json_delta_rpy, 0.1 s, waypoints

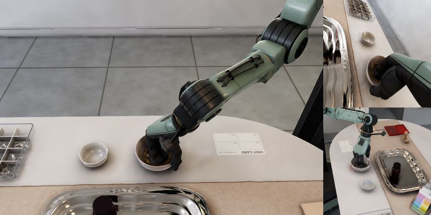R 515 405 32, -15 14 -98, 73 -66 -21, 34, tips 20 29 149, 30 81 150, 8 83 150, -13 48 80. Camera 495 883 674, 6 -73 -68, -100 -8 0

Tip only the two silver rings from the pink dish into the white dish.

{"arm": {"position": {"x": -0.3, "y": 0.6, "z": -0.4}, "rotation": {"roll": -0.2, "pitch": 0.0, "yaw": 0.7}, "grip": 0.25, "thumb": {"thumb_x": 0.0, "thumb_y": 2.9, "thumb_z": 0.0}, "index": {"index_x": 0.0, "index_y": -3.2, "index_z": 0.0}, "middle": {"middle_x": 0.0, "middle_y": -2.8, "middle_z": 0.0}, "ring": {"ring_x": 0.0, "ring_y": -0.2, "ring_z": -0.6}}}
